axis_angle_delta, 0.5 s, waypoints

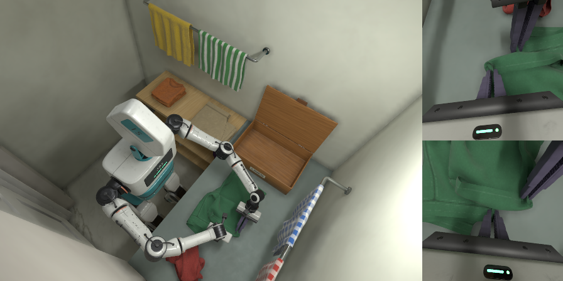R 535 -31 817, -1 17 -99, 100 5 0, 9. L 615 46 819, 2 -58 -82, -100 -3 0, 8. Base. Camera 583 -324 2303, -24 45 -86, 84 54 5

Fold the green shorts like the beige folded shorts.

right position: 0.1 -0.1 -0.1; rotation: 0.37 -0.56 -0.75 0.1; gripper: 0.5
left position: 0.0 0.3 0.2; rotation: 0.93 0.00 0.36 0.3; gripper: 0.8
base: 0.0 0.0 0.0
